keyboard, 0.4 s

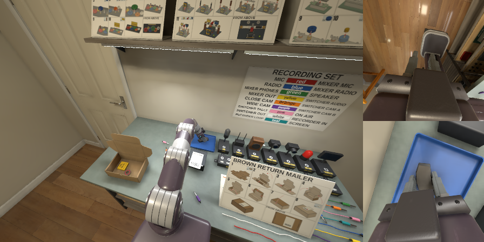R 189 772 698, 50 86 14, 27 0 -96, 43. L -406 656 -184, 1 100 0, 31 0 95, 30. Base. Head -72 40. Camera 793, 0 64 77, 100 0 0

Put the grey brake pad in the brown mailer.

R> a2 r46 x10
